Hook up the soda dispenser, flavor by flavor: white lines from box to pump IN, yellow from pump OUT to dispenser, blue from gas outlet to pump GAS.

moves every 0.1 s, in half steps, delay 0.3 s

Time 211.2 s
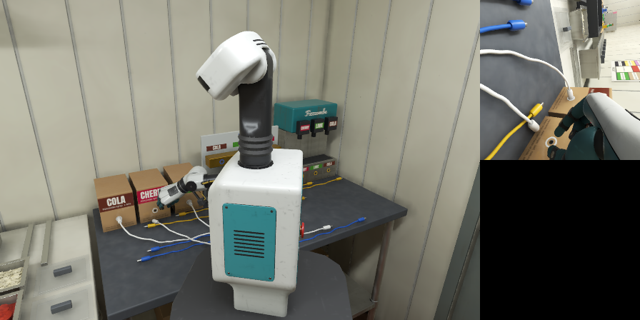C522 R419672542463576553419501442005t515533624i515561625m506544575r490540566l479539559e528615503

hold
R501498496
R498500482497496499500
R496506468492492496500
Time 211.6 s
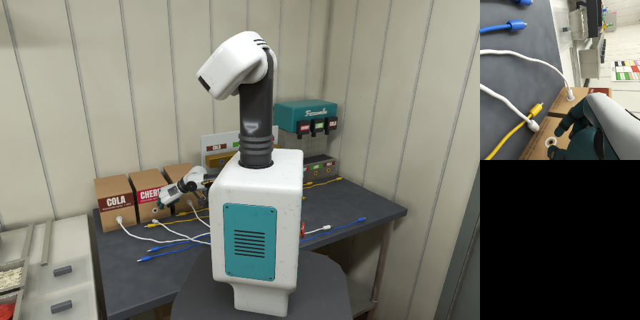C522 R419672542463576553419501442005t515533624i515561625m506544575r490540566l479539559e528614503

R495518458487488492500
R495532458484484490500
R496538468
R496536482495494497500
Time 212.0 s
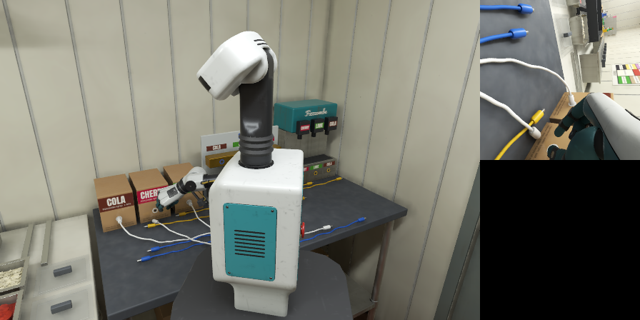C522 R419674538463578550421501439005t515533624i515561625m506544575r490540566l479539559e528615503

R500522494
hold
hold
hold
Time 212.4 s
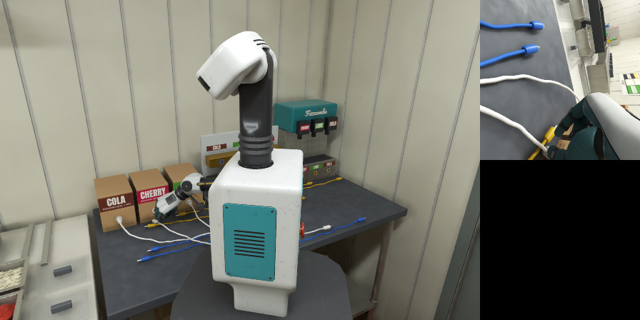C522 R418681533463583542425500434005t515533624i515561625m506544575r490540566l479539559e525622500

hold
hold
R498496501
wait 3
R500516494
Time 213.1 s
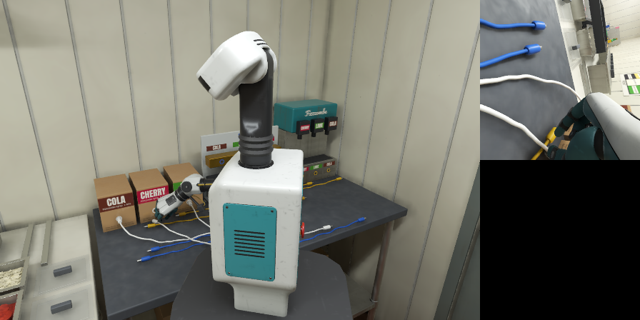C522 R418682533463583542425500434005t515533624i515561625m506544575r490540566l479539559e524623499

R498536492
R497542490
R498536494
R501524496
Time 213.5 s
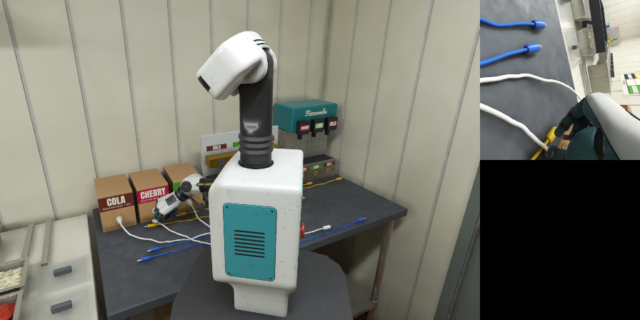C522 R418683533463583542425500434005t515533624i515561625m506544575r490540566l479539559e524625498

R501516497
R499506498
R499504498
hold
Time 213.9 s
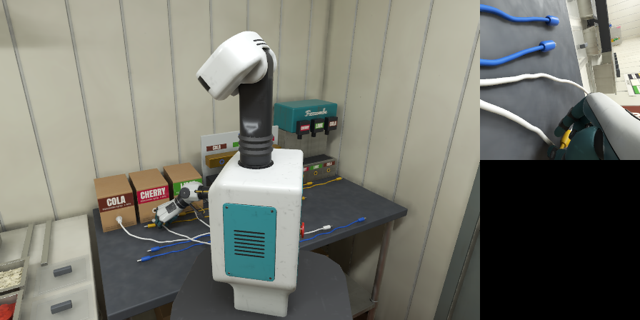C522 R418691532463583542425500434005t515533624i515561625m506544575r490540566l479539559e521631494

hold
hold
Rt500504500i500497500
R501500497i500496500
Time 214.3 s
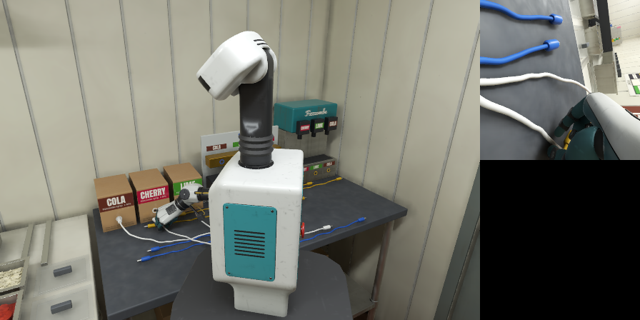C522 R418692532463583542425500434005t515533624i515561625m506544575r490540566l479539559e521632493

Rt500504500
Rt500504500i500495500
Rt500504500i501494500
Rt500504500i501494500
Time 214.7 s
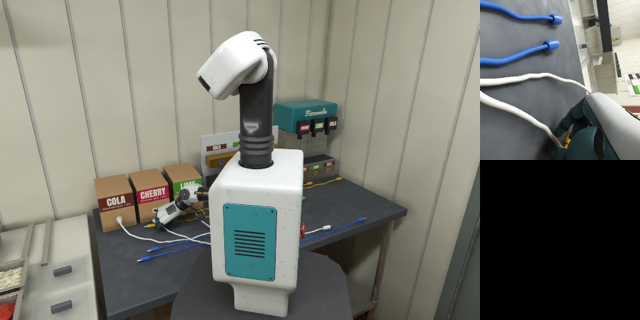C522 R418692532462582542425500434002t515535624i515560626m506544575r490540566l479539559e521632493

Rt500504500i501492499
Rt500504500i501491498
Rt500506500i501490498
Rt500507499
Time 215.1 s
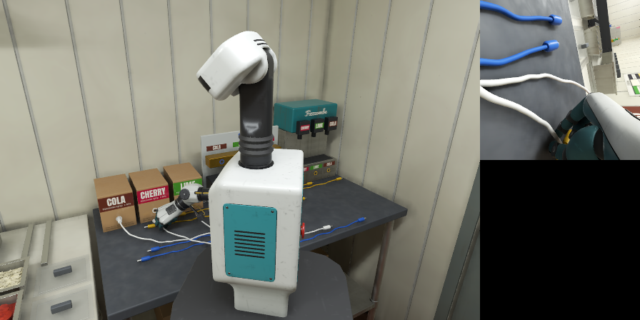C522 R418692532462582542425499434000t515539624i516558627m506544575r490540566l479539559e521632493

R501492497t500505498i501492498
R504478492501502497500t501509497i502488497m500500497r500500498l500500498
R510466478501508497500t501508497i502489497r500500497
R517460461502514499500m500500497l501500497
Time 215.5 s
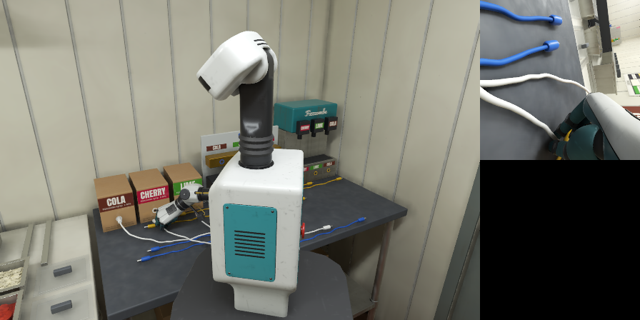C522 R418692532462582542425500434000t515540626i516556627m506544575r490540566l479539559e521632493

R525468446500518500500t500508498m500500497r500500497
R526480437500520500500m500500497l500501498
R526498437500520500500i501491497
R524512444501516502500r499501498
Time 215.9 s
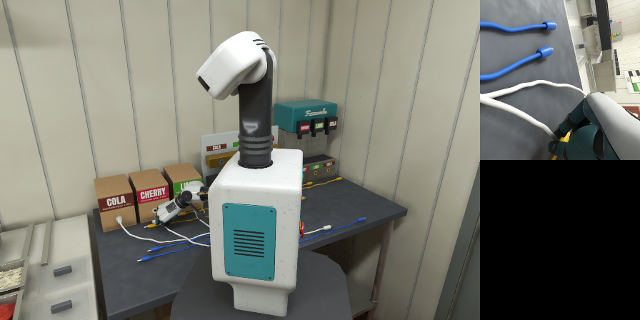C522 R420687529466583545422501438000t516539625i516555627m506544572r490540564l479539557e526629495

R518520459500510500500m500500499
R510520474500506500500
R505514488
hold
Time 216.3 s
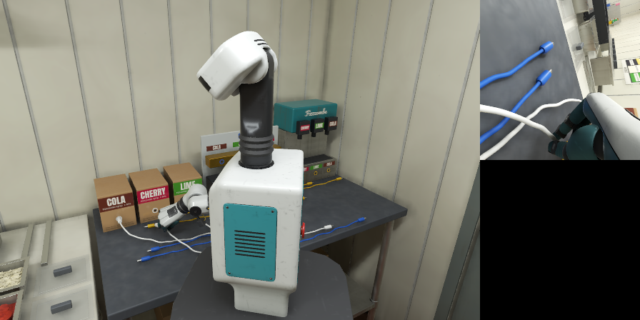C522 R425686518471583549415501448000t516539626i516554626m506544569r490540561l478540555e535630492

hold
hold
hold
R499494498
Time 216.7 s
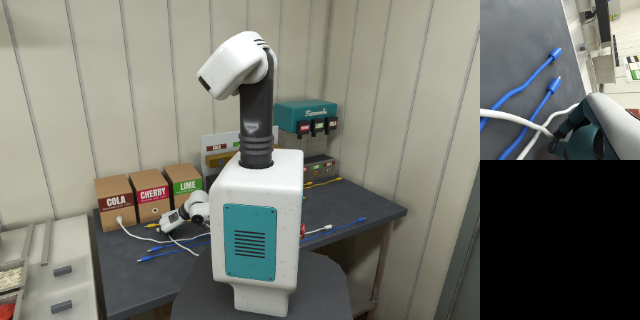C522 R427689515472582549413501450000t516539626i516554626m506544568r490541560l478540555e536634488

R497488497t500506498i501493498m500500501r500500501
R494472494t500497499i500503500m500500504r500500502l501499502
R489454491t500491499i499512500m500500506r501498503l501499504
R482430489t500490499i499512499r500498503
R477416486t500491499i499512498r500499503l500500502
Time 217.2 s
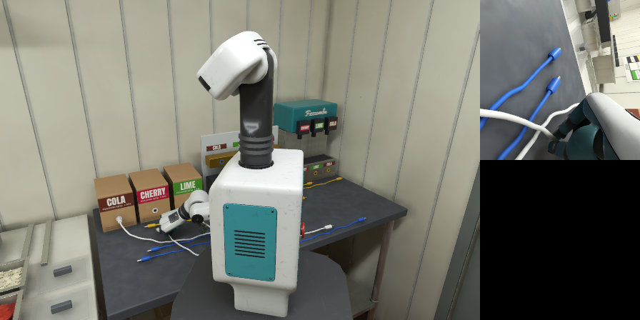C522 R427689515472583549413501450000t516539626i516554626m506544568r490541561l478540555e536633488

R477422486t499496500i499505499l500500501
R484444488i500501500
R491470492r500501501
R497486497i500499500
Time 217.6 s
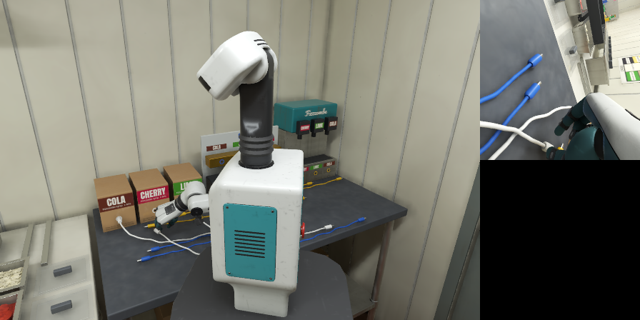C522 R424677513472582549413501450011t515529625i515565625m506544574r490539564l479539559e535626495

hold
hold
hold
hold
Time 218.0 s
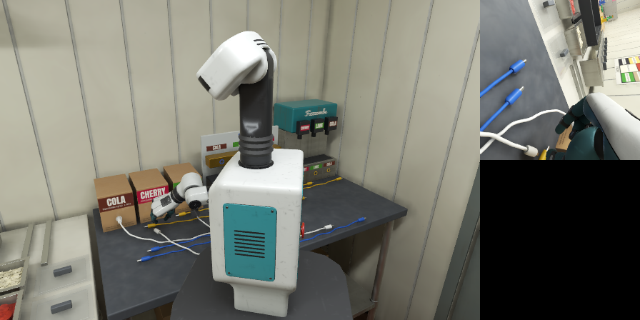C522 R422670512473583549413501450013t515528625i515566625m506544574r490540566l479539559e534620498

hold
R497500497
hold
hold
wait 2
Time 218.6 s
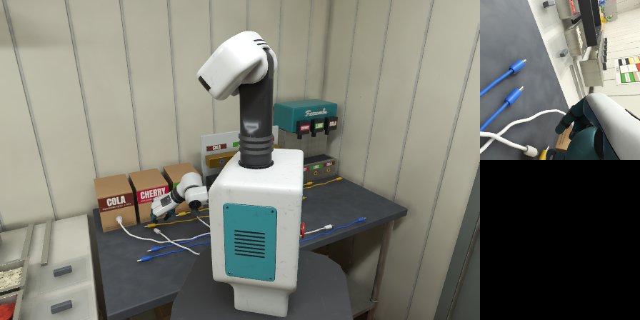C522 R422670512472583549413501450013t515528625i515566625m506544574r490540566l479539559e534621498

Rt500496500i499505501
Rt500484502i499518502
Rt500471501i499530501
Rt501469499i500530498
Rt501474496i501522496
Ri501511497
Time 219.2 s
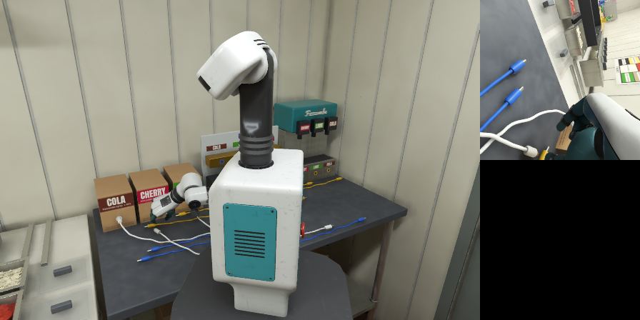C522 R421670512472583549413501450027t514519626i514577627m506544574r490540566l479539559e534621498

Rt500493498
hold
hold
R489504518503498501500t500514502i500492502
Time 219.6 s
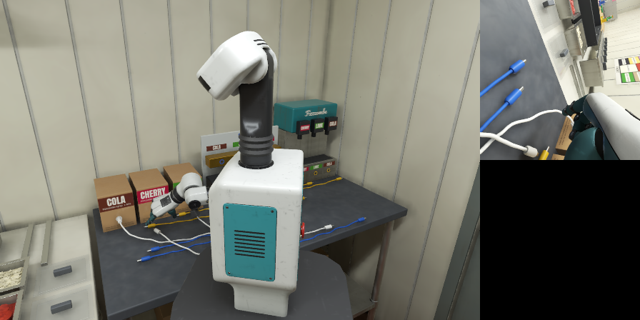C522 R421670512472583549413501450070t515489623i515603624m506544574r490540566l479539559e534621498

R479510540505496503500t500517500i500489502
R470520558511490509500t500515498i500488501
R468528565519484515500t500510492i500489495
R474540557522480516500t501511485i500490491
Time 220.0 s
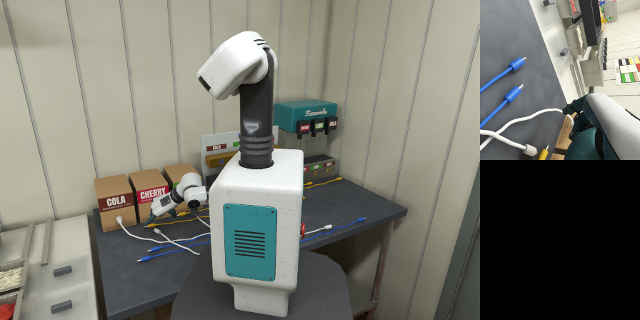C522 R420671514472582550414501450063t515494624i515601625m506544574r490540566l479539559e533622498

R480546544521482514500t501510486i501487483
R489548525514488510500t501511489i501489486
R494544508t501510495i501490491
R497526499503498501500i501490498
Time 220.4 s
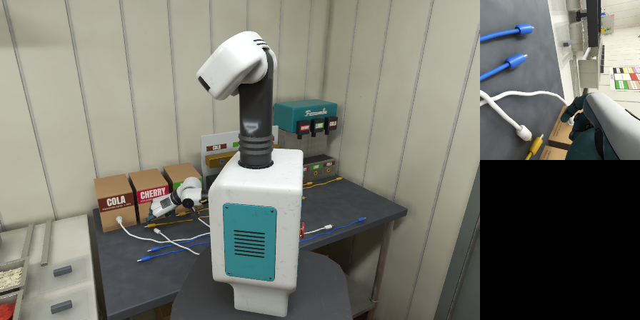C522 R414677526459573555420500441037t516512614i515585619m506544574r490540566l479539559e529630494

R499508498502500499500i501495500
Rt501506500i501495500
Rt500500501i500499499
Rt499498500i500497499m500500498r500500498l500500499
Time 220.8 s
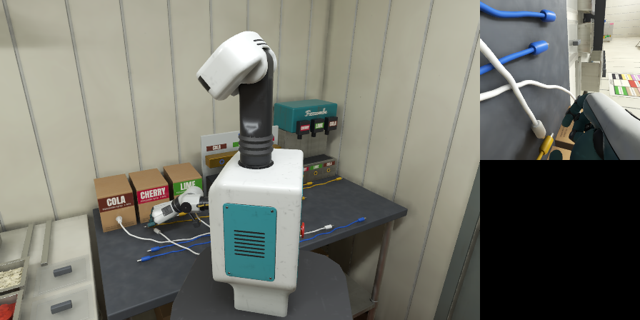C522 R413685528455569556422500437020t517523606i517571608m506544574r490540566l479539559e526636489

Rt500501500i500497500m500499500r500500501l501500500
Ri500500501r500500501
Rt500502499i500499500m499500500r500501500
R501496497t500502500i500499500m500500501r500501500
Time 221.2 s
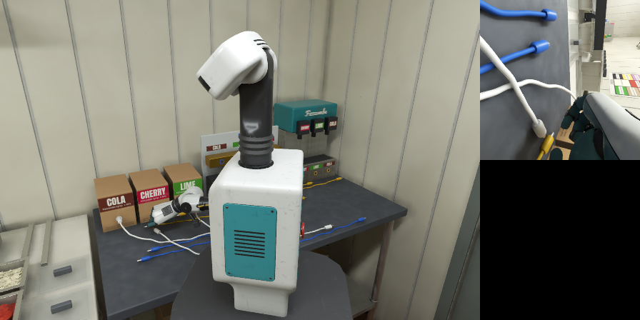C522 R413685529455569557422500438017t517524607i517568607m506544573r490540565l479539559e526636489

Rt500501499i501497499m500500499r500500499
Rt500502499i500497499m500500497r500500497l500500498
Rt500501500i500499500m500501500r500499500l499500500
Ri499501501r500500501l500500501
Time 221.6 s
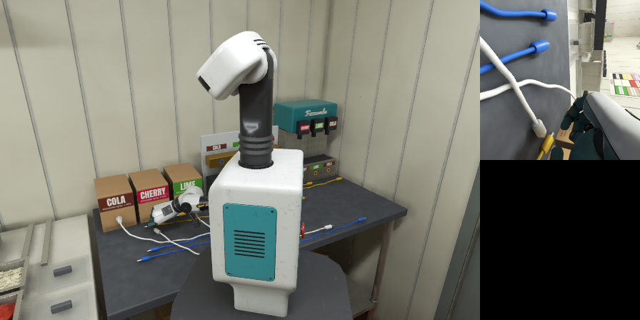C522 R413685529455569557422500438013t517527606i517566608m506543574r490541566l479539559e526636489

R499500496500498500500i500501501
R496506495500496500500m500500501
R496516493500490500500
R495526491500480500500
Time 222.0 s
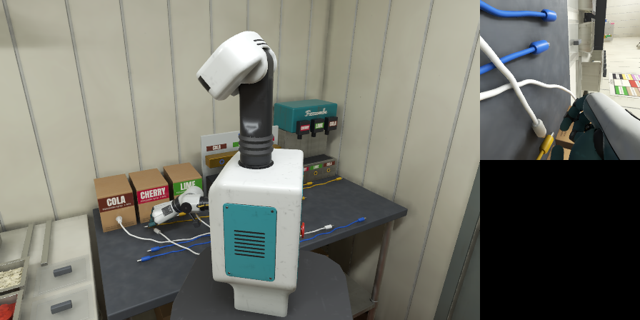C522 R413685529455569557422500438012t517528606i517565608m506544573r490540566l479539559e526636489

R495532491500478500500
R496530493
R496526493500494500500
R498520494
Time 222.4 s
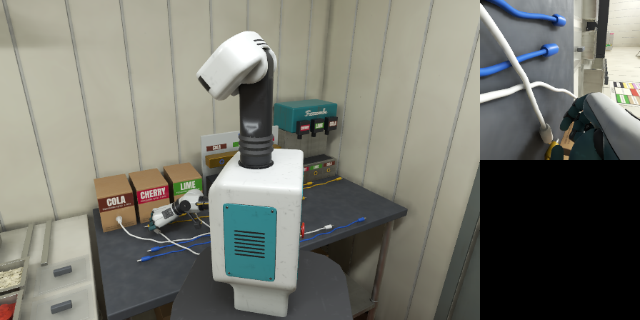C522 R412689528450569552428500431012t517528606i518566608m506544574r490540566l479539560e524637489

R499510496
R501504497
hold
hold
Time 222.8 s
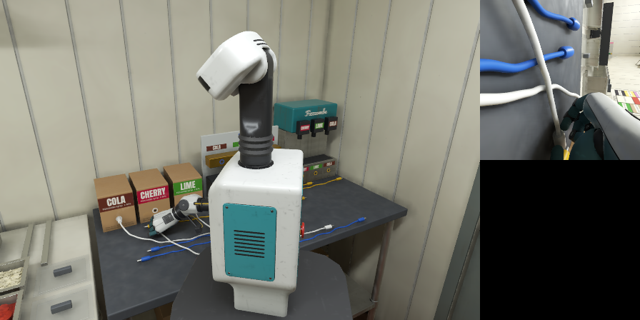C522 R411694527447569550431500428012t517528606i518566608m506544574r490540566l479539560e521639487

hold
Rt500505500i500495500
hold
Ri500495500
Ri501495500
Rt500499500i500498499
